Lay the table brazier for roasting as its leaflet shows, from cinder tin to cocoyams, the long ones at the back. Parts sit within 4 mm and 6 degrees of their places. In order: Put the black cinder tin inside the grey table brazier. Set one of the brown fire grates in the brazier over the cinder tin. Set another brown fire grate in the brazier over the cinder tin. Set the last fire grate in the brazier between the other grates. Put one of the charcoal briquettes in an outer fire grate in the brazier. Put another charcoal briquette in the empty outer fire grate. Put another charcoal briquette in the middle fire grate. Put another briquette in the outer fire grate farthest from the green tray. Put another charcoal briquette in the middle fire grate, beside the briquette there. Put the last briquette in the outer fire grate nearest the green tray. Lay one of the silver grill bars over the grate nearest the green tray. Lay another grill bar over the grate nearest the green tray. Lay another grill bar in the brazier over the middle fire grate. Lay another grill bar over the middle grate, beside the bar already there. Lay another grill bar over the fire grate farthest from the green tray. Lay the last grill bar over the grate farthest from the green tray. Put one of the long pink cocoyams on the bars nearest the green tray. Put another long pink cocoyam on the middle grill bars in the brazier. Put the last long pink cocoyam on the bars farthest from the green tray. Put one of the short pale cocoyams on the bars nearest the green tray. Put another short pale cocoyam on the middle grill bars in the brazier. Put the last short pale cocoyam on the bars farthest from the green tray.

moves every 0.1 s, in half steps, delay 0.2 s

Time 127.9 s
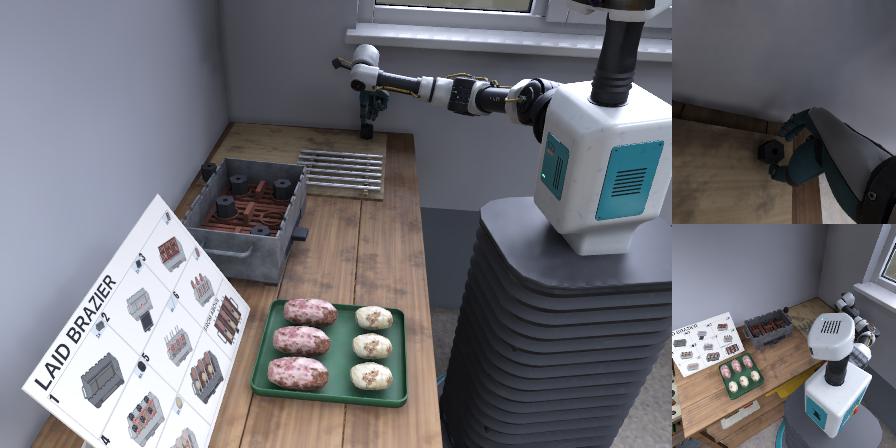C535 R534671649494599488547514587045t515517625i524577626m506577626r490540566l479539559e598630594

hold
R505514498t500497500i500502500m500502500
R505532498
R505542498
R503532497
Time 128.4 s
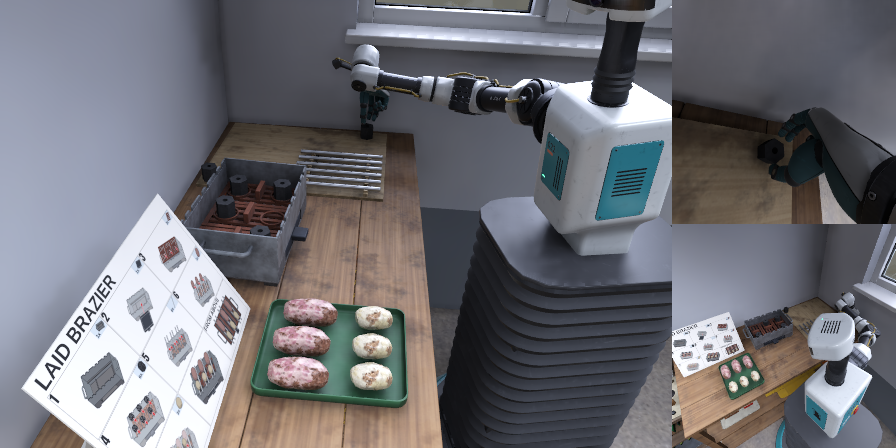C535 R535674649494599488547514587049t515515625i524579626m506579626r490540566l479539559e599631594

R502516496
R503504497
hold
hold
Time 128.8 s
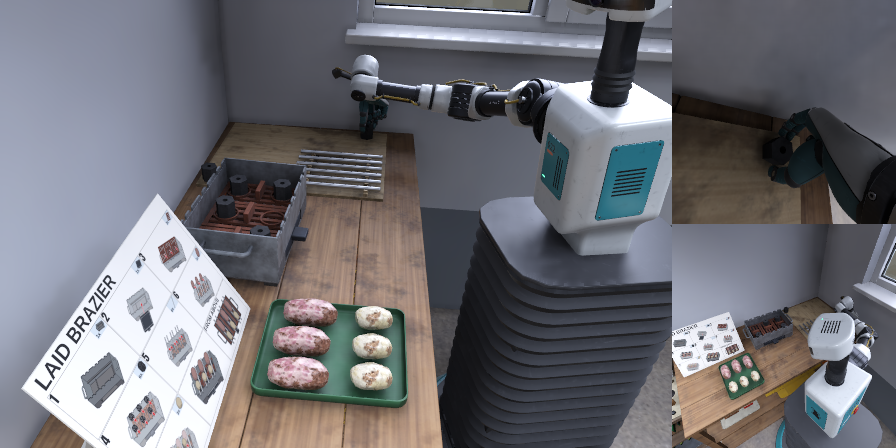C535 R534679649494599488547514587050t515514625i524579626m506579626r490540566l479539559e598634593

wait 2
Rt500506500i500495500m500494500
hold
Rt500506500i500494500m500494500
Rt500505500i500494500m500494500
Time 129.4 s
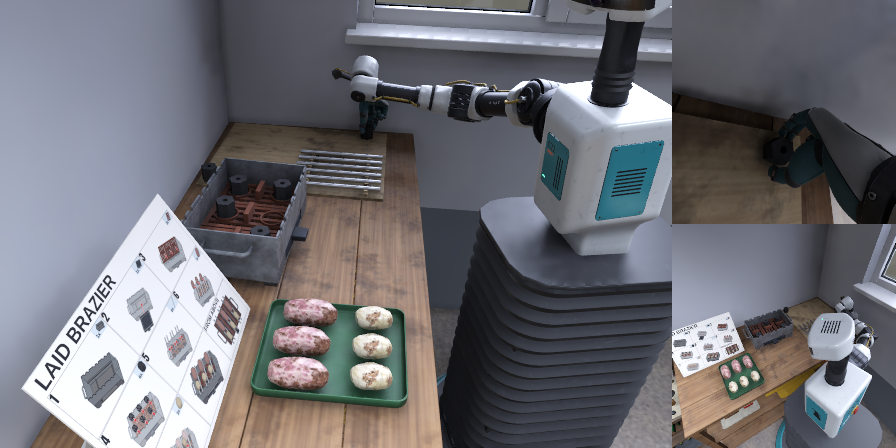C535 R535679649494599488547514587042t515518625i524575626m506575626r490540566l479539559e598634593

Rt500505500i500494500m500494500
Rt500502499i500498499m500499499
Rt500507498i500498499m500498498r500500498l500500499
Rt501512497i499496499m500496498r500500497l501500497
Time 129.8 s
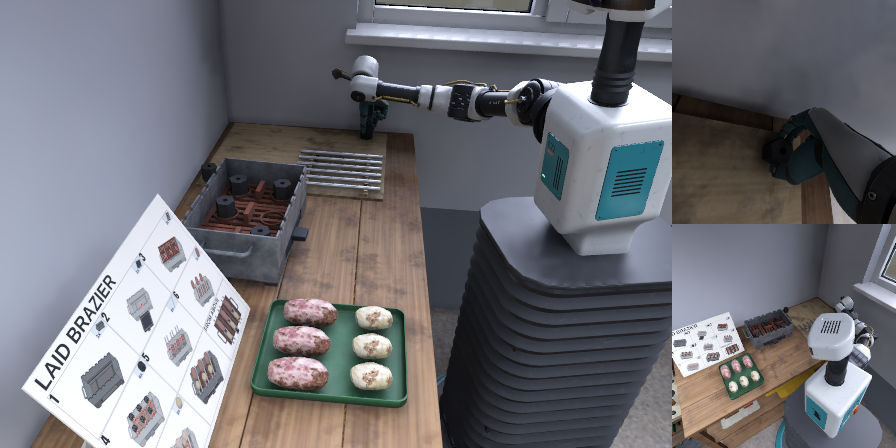C535 R535679649494599488547514587037t515519625i524571626m506571626r490540566l479539559e598634593

R504494495t501513498i499495499m500495499r500500497
R504482495i499494499m500494499r500500497l501501497
R501468494501498503500t501511498r500500497
R485458480499492502500r500500497l500500498
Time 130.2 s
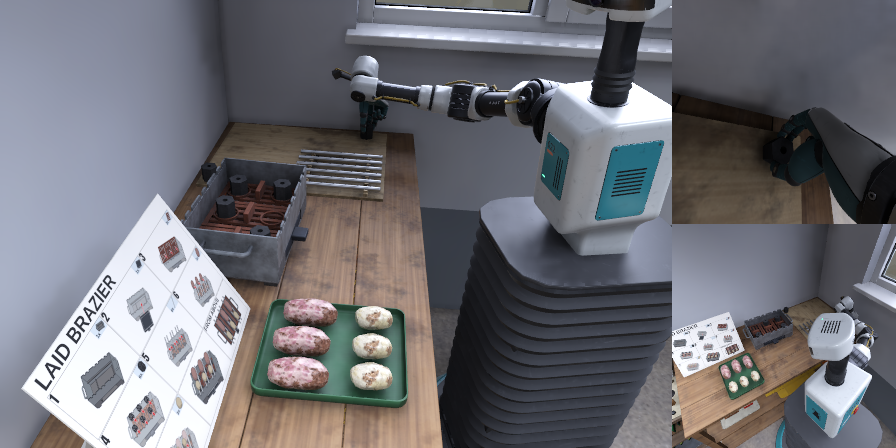C535 R535679649494599488547514587035t515522624i523572625m507572625r490540563l479539557e598634593

R465456461500484500500r500500497l500500498
R440460437500476500500
R425464422500470500500m499494498r500501497l500501498
R418468412500466500500
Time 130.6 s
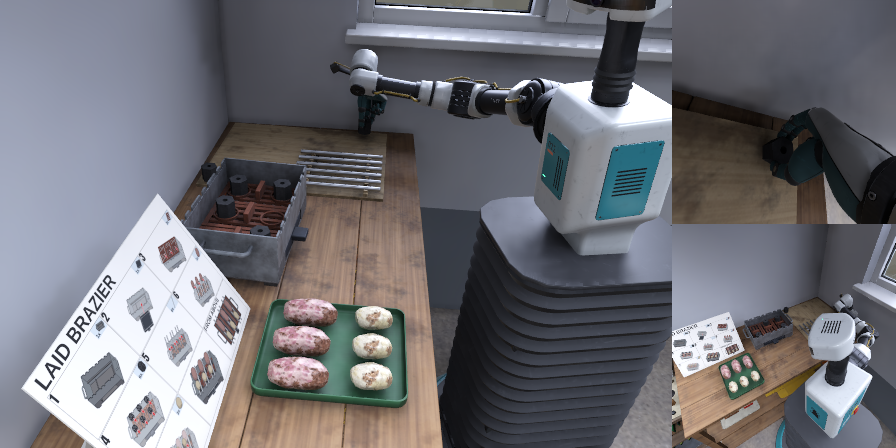C535 R530672644494599487541514590035t515522624i523572625m507572626r490540560l479540554e594635591

R416470407500462500500
R420470409500462500500m500494498r499501499l500501499
R421468407500462500500
R423468406500462500500
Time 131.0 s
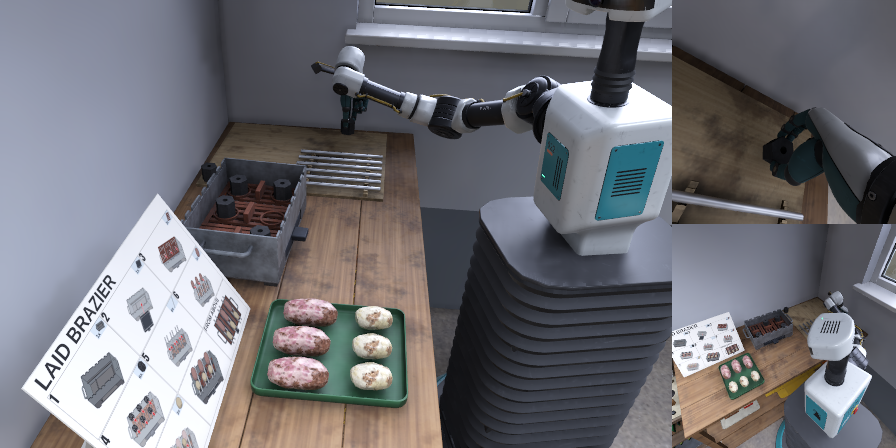C535 R514667628497599486520514597035t515522624i523572625m506572625r491541558l479540552e580644580

R427468403499462502500r500501499l500501499
R429466402499460502500
R432462401499460502500
R435460398500458500500
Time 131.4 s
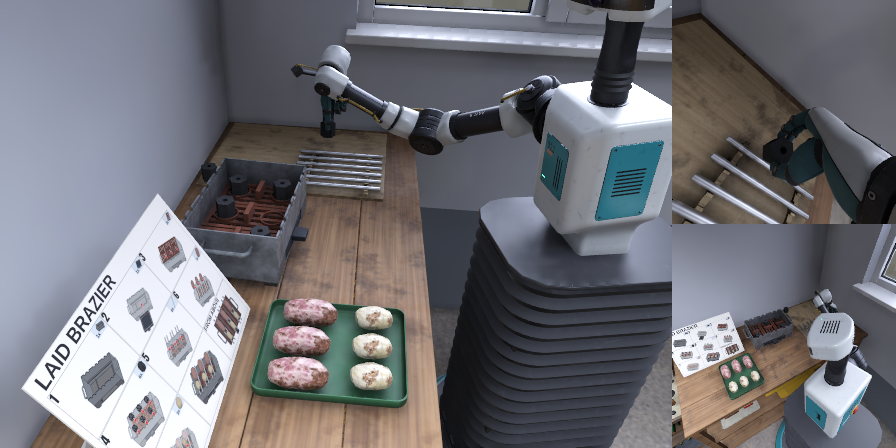C535 R499661610501599486495514599035t515522624i523572625m506571625r490542557l478542551e567647566

R439458395500458500500
R443458395500460500500
R448458393500460500500
R452458390499460502500
